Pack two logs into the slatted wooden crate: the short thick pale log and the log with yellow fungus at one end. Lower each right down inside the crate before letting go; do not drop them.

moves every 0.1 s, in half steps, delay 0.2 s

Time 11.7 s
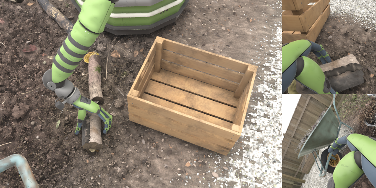C558 R341641475569499428428513431118t515472641i523610644m506610644e347567585 L450764373500590457401496490087t515510646i523410644m506404644e474644435

Lt500499499i500497500
Lt500499504i500503500m500503500
Lt500491500i499511499m500507500
Lt501478499i499521497m500512500
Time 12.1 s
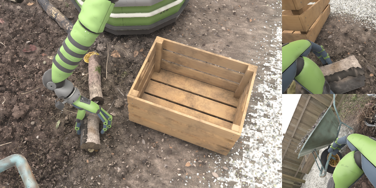C558 R341641475569499428428513432118t515472641i523610644m506610644e347567585 L450764373500590457401495490085t515507647i523412644m506402643e474644435

Lt501474499i498524496m500512499
Lt501472503
Lt501478503i497530495
L501490503i498530496
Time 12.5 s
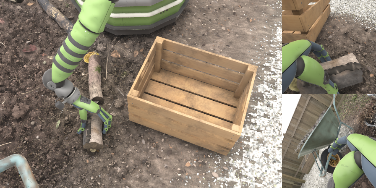C558 R341641475569499428428513432118t515472641i523610644m506610644e347567585 L450764373500590457401495490082t515503644i524406644m506405643e474644435

L501468503
L502436501
L503400497
L508370501499496502500e566394430
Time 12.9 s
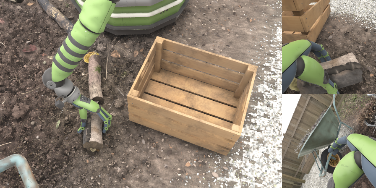C558 R341641475569499428428513431118t515472641i523610644m506610644e347567585 L450760374499590457401495490082t514503644i524406644m506405643e477640432

L516352503501494504500
L528340505501492509500
L540338507502492511500
L557342513502490511500t503479502i497531495
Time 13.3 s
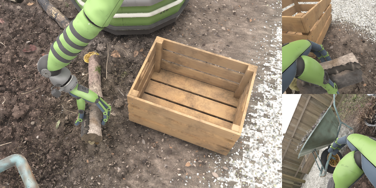C558 R341641475569499428428513431118t515472641i523610644m506610644e347567585 L452739374498590457401492488082t514503644i524406644m506405643e488622420

L574352517503488510500e612372471
L594368522502488507500i497530496e617382485
L614386526502486507500e623392498
Re501498498 L631406530502488505500e626398509
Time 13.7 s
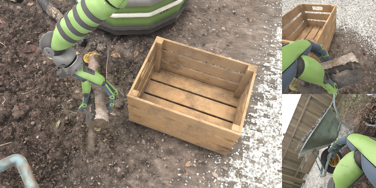C558 R341641475569499428428513431118t515472641i523610644m506610644e347567585 L462715376495590458403487482082t516503644i524406644m506405643e506600414

L643426534502486505500e626410520
L650446537501486503500e617422528
L654462538500486500500e609434533
L656474539499486497500t501478502e602444537
